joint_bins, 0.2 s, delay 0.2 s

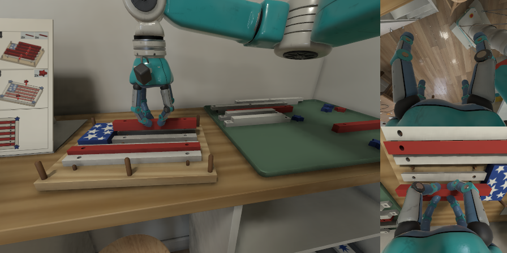R joints 64 48 -53 100 78 -99 49, 471 -212 63, 0 0 -100, 98 18 0, 21, tips 0 -17 121, 18 0 122, 0 17 122, -18 0 122. L joints 73 69 -42 130 -73 106 -11, 332 248 203, 0 0 -100, 0 -100 0, 126, tips 0 73 123, 73 0 123, 0 -73 123, -73 0 123. Torso joints 435. Base. Head -38 24. Camera 150 -57 202, 72 -56 -41, -62 -79 0

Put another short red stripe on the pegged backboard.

127 127 127 127 126 130 128 13 128 128 128 128 128 128 128 128 128 128 128 128 128 128 128 128 128 128 128 255 128 128 128 128 128 128 128 128 128 128 128 128 128 128 128 128 128 128
